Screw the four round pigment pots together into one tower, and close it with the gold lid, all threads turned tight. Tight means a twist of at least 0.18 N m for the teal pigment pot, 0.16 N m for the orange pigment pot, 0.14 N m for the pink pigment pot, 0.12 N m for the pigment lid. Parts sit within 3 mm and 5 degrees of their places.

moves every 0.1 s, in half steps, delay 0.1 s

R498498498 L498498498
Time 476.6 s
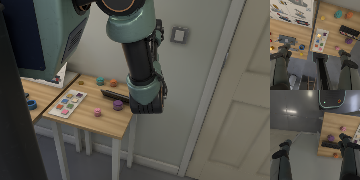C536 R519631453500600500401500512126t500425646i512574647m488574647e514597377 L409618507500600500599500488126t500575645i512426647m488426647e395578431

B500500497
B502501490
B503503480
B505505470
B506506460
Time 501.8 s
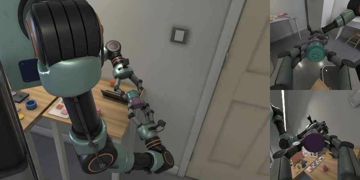C536 R510641421460457581566549558047t500464645i512528646m488528646e480615344 L505635431540542419409512461041t500532645i512475646m488474646e411616442

R498498502454452590500 L495498493545550407500
R498498502453452592500 L495498493547550406500
R498498502456454591500 L495498495547548408500
R496498501453454592500 L495500495547550408500
R496498501454454590500 L495500495547550408500
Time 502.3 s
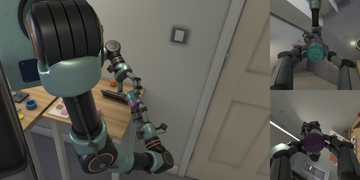C536 R510641421460457581480590537047t500464645i512528646m488528646e480615344 L505635430541542419448584518041t500532645i512475646m488474646e410616442

R496498501454452590500 L495500495547550408500
R496498499456454589500 L497500495544548409500
R498498500461460577500 L497500495537542422500
R498498502468468565500 L497500495532536435500
R498498502475474550500 L497500495525528450500
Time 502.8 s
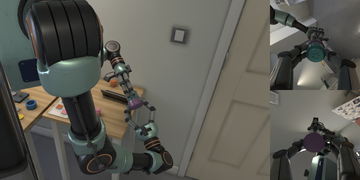C536 R509641421460458581415549483047t500464645i512528646m488528646e479616343 L505636430540543419535575557041t500533645i512475646m488474646e410616441

R498496502482480537500 L497500495519520461500
R498496502488486526500 L497498495512514474500
R498498502492492517500 L497498497508510481500
R498498502494496509500
hold
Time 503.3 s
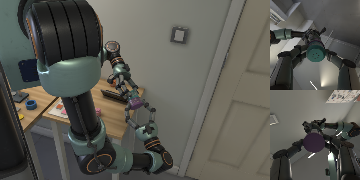C536 R509641421460458581409518464047t500465645i512528646m488528646e479616343 L504636430541543419564549559041t500533645i512475646m488475646e410616441

hold
Lt500475492i500519494m500520493
R500498502499498504500 Lt500491498i500507498m500507498
L498498500t500501500i500499500m500499500
L495496503t500502500i500498500m500498500
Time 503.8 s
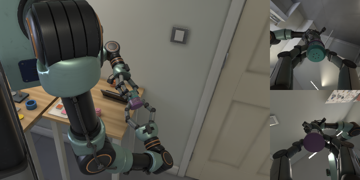C536 R509641421459458581409517463047t500465645i512528646m488528646e479616343 L504636430541543419565549558042t500534645i512475646m488475646e410616441

L485490521500502498500t500502500i500497500m500496500
R498498500500500500500 L478484546500498502500t500503500i500496500m500496500
R498498500504506489500 L475490578503492513500t500511500i500485500m500485500
R498498500511514476500 L478508602507484522500t500518500i500479500m500479500
R498500500519522459500 L493538601512476531500t500512500i500482500
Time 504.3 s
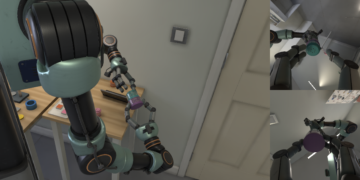C536 R509641421460458581409522466047t500464645i512528646m488528646e479616344 L500634443541547421560552562061t500543645i512465646m488465647e405614453

R498500500526526448500 L507566592515470536500t500505500i500489500
R500500498529530443500 L512578588516466540500m500496500
R500498498529530443500 L508578588516464540500
R500498498529530441500 L499574590518464539500
R500498500529530441500 L493570597519462537500
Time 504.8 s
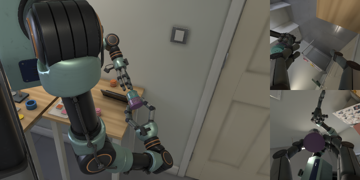C536 R510641421460458582426568498047t500464645i512528646m488528646e479616343 L501653469540570441520557580083t500551645i512451647m488450647e406611467

R500498500529530443500 L487564599519462535500
R498498500529530441500 L482562602521462533500
R500498498529530441500 L478556602521462533500
R500498498529530443500 L474550601522462531500
R500498498529530441500 L467544603522460531500
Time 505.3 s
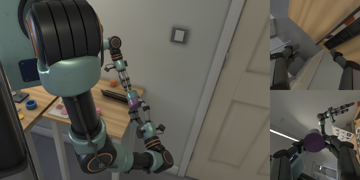C536 R510641422460458582475591534047t500464645i512528646m488528646e480615344 L497671497531589467474541587084t500551645i512450647m488450647e411609474

R498496498529530441500 L461540606524460530500
R500496498529530443500 L457532605525462528500
R500498498529530441500 L451528604525462528500
R500498498529530441500 L453520592524466524500
R498496498529530443500 L459512577520472519500
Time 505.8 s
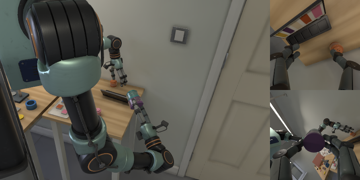C536 R510641422460458582535575556047t500464645i512528646m488528646e480615344 L485681526513599494437512577084t500551645i512450647m488450647e416606481

R498496498531530443500 L465506558517478516500
R498496498529530443500 L475502542514484511500
R499496496525524452500 L485500523509490506500
R499498496515516467500 L491498512505494503500
R500498498510510482500 L493498505
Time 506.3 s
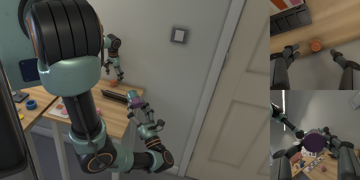C536 R510641421460458581576534555047t500464645i512528646m488528646e480615344 L478683539502600507425497566084t500551645i512450647m488450647e418604484

R498498498
hold
hold
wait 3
L501496496
R501498496
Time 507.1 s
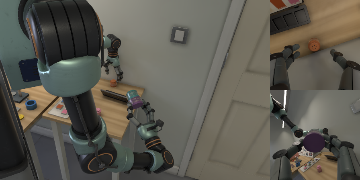C536 R510641421460457581579529554047t500464645i512528646m488528646e480615344 L478683539501600508425496566084t500551645i512450647m488450647e418604484

hold
hold
hold
L500514498t500490500i500508500m500509500
Ri500474492m500473491 L502532498t500486500i500512500m500512500
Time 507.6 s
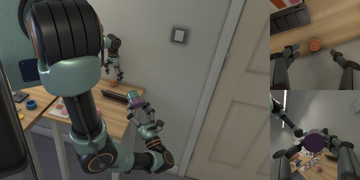C536 R511641421460457581579529554047t500464645i512528646m488528646e480615344 L478683539501600508425496566083t500551645i512451647m488450647e418604484

L503544497t500488500i500512500m500512500
L500546498i500512500m500512500
L498536498t500490500i500512500m500512500
L498520498t500489500i500512500m500512500
L498506498t500488500i500512500m500512500
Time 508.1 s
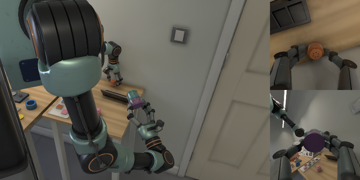C536 R511641421460457581579529554047t500464645i512528646m488528646e480615344 L478694539501600508425496566048t500534646i512469647m488469647e425605483

L498500498500500500500t500488500i500511500m500511500
Lt500492497i500505498m500506498
Lt500480492i500514495m500514495
Lt500469486i500522491m500523491
Li500523491m500524491
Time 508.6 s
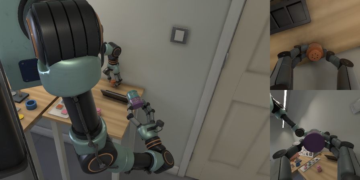C536 R511641421460457581579529554047t500464645i512528646m488528646e480615344 L478695539501600508425496566035t500527645i512475646m488474647e425605483

Lt500469487i500525491m500526491
hold
R498498498500500498500 L498494500500498500500
R498498498504506491500 L498474500500490500500
R498496498511512480500 L499452494498476498500
R497496497517516467500 L510438465490448490500
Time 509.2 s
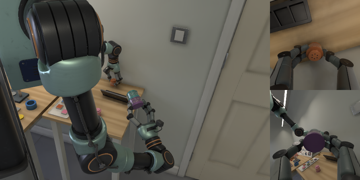C536 R511641421460458581582524552047t500464645i512528646m488528646e480615344 L478691539501600508421496562035t500526645i512475646m488474646e424605483

R497496497522522456500 L525434434479420483500
R498498498523524452500 L541448406465404482500
R499498496523524452500 L551464395457400482500
R501498496525526452500 L555468389450398487500
R500498498525526452500 L551464388444400494500
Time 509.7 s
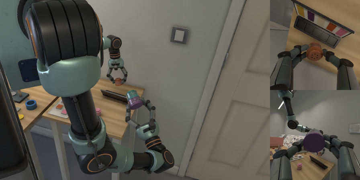C536 R510641421460458581591479535047t500464645i512528646m488528646e480615343 L488679518516598488402515488035t500526645i512475646m488474646e415606481

R498496498525526452500 L547454387438402503500
R497496497523524452500 L538448392435408508500
R497498497522524454500 L531442394433414516500
R497498497525524452500 L525434395428418521500
R498498498525524452500 L516424397424426529500
